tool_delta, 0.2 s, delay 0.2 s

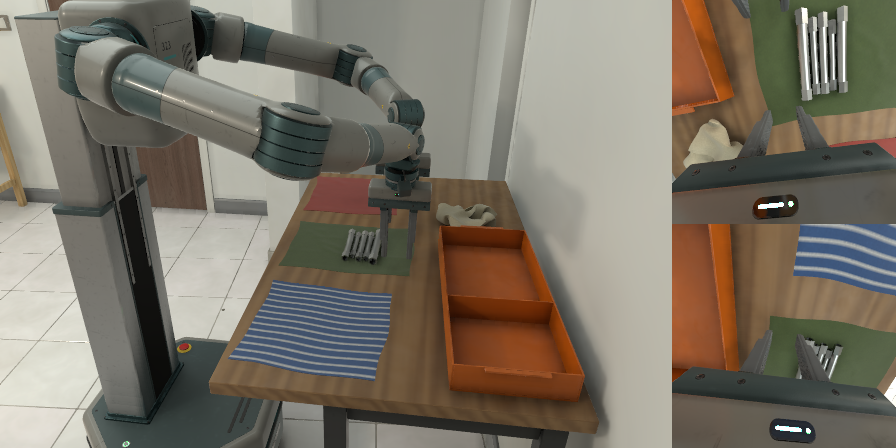R 132 580 1014, 0 100 4, -98 0 18, 44. L 158 577 1179, -1 100 -5, -98 0 17, 44. Base. Camera 625, 0 45 89, 100 1 0

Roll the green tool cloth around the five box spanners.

R497501503500500500500 L500499506501500500500 B500500500
